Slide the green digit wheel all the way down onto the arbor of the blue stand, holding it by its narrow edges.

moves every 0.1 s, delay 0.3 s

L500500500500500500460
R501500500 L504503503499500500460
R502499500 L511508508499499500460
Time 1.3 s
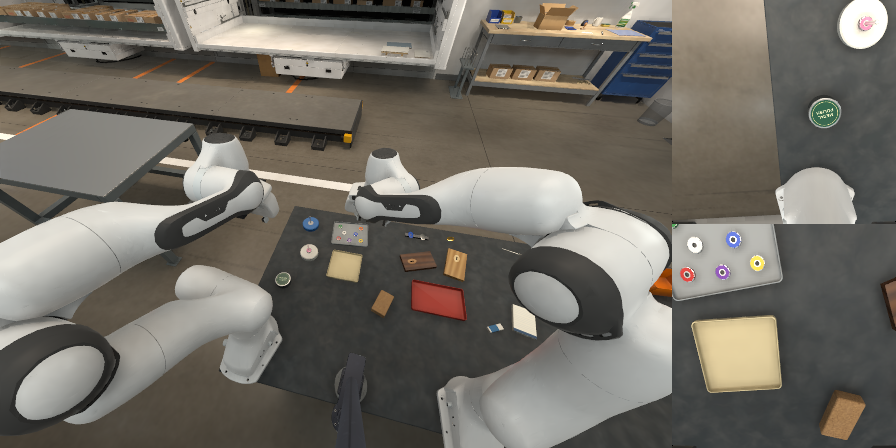C550 R532665388500600500596500471080e585570290 L430648378500600500596500471080e402582262

R504498499 L519513514498499501460
R506497498 L526518518497499501464
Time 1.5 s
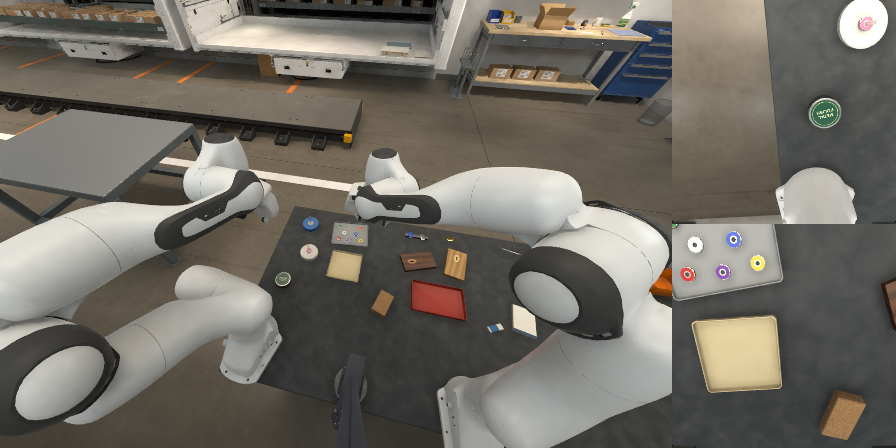C550 R532665388500600500596500471080e585570290 L430649379500600500596500471077e402581263

R508496498 L531522522497498500500
R509495497 L534524524497498500500
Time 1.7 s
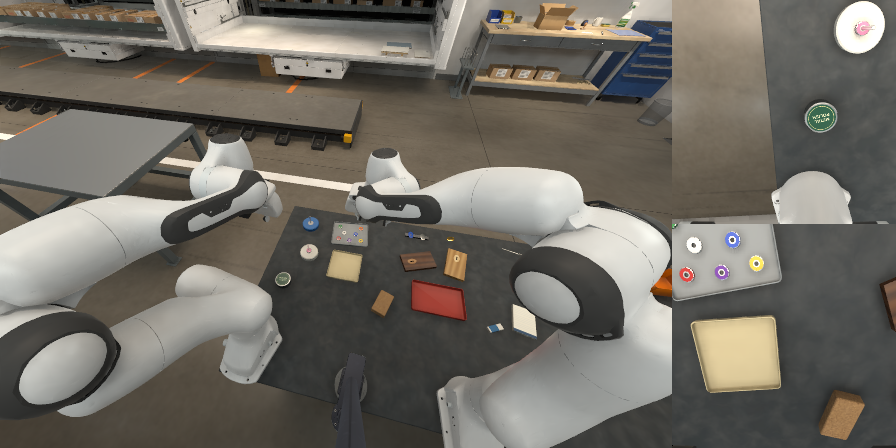C550 R533665388500600500596500471080e585570289 L434651381499600498596500472048e403577268

R511494496 L536525525497498501500
R512494496 L536526525497498501500
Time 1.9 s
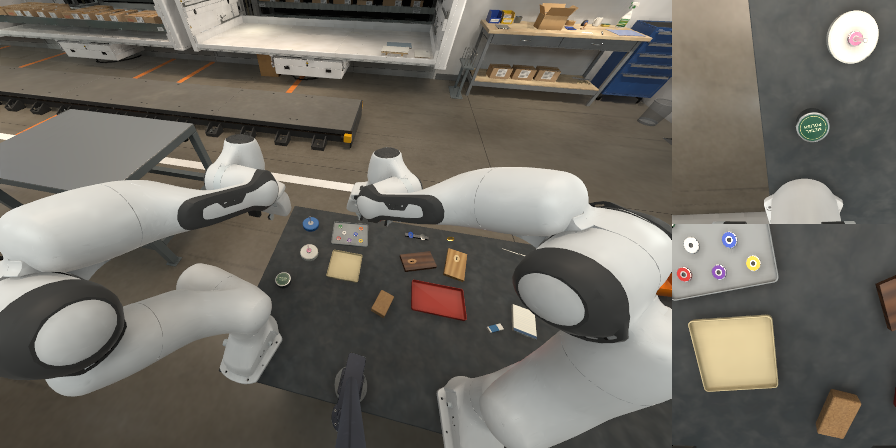C550 R534664387500600500596500471080e586569288 L441656386499600495596500474027e406571279

R512493497 L535526526497498500500
R512494497 L535526526497498500500
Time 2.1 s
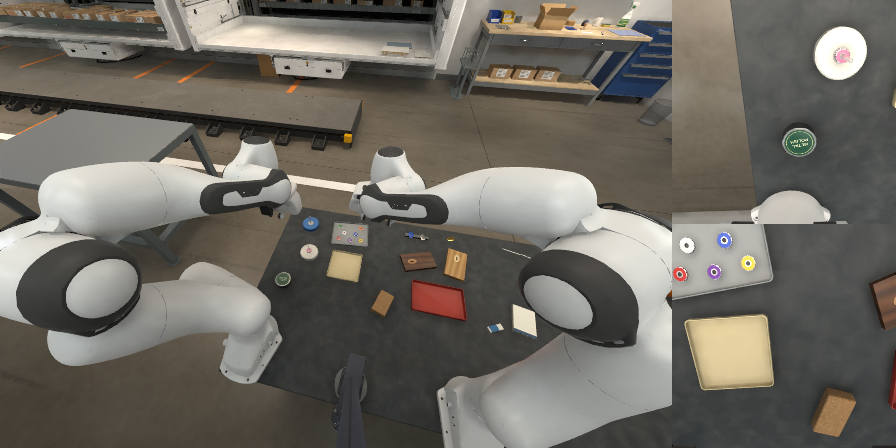C550 R537663386500600500596500471080e587568286 L449661392498600492597500475027e411566291

R513493497 L535527525496498500500
R513494496 L535527525496498500500
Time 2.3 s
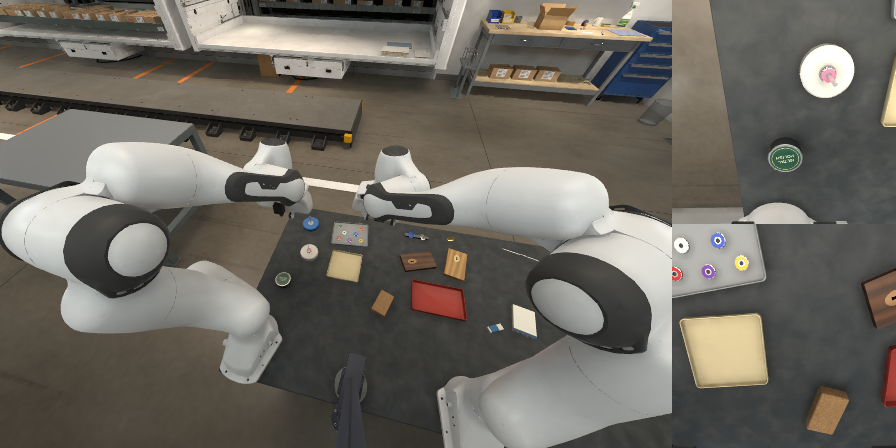C550 R539661385500600500596500471080e588568284 L457667397498599490597500477027e418563303

R512494496 L535528525497498500500
R510494496 L535528525497498500500
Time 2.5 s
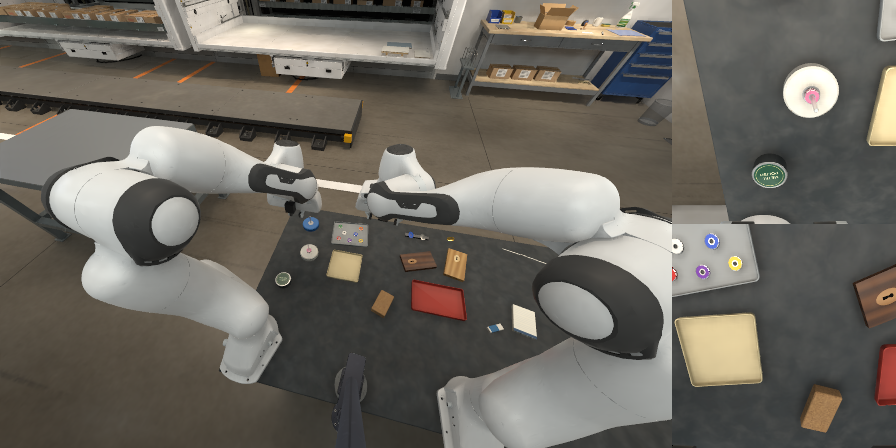C550 R542660385500600500596500471080e590567283 L464673403497599486598500479027e426562314

R509495497 L534528525497498501500
R508496498 L534529524497498501500
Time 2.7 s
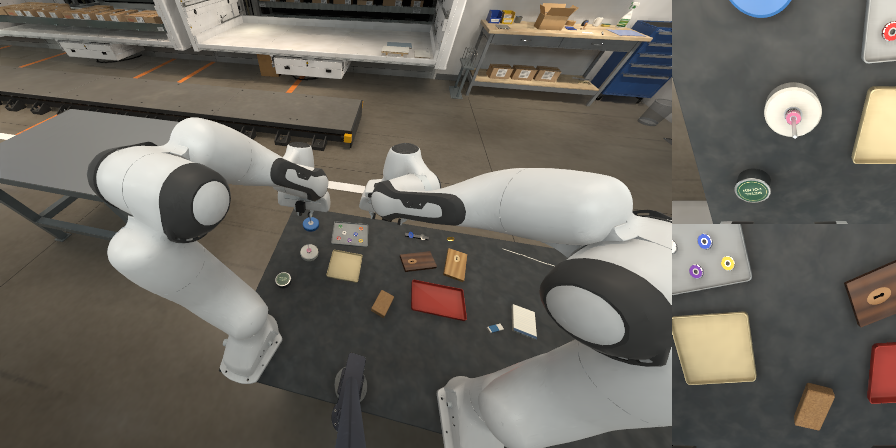C550 R545658384500600500596500471080e591566281 L472679408497599483598499480027e434564325

R507497499 L533530524497498500500
R505498499 L532531524497497500500
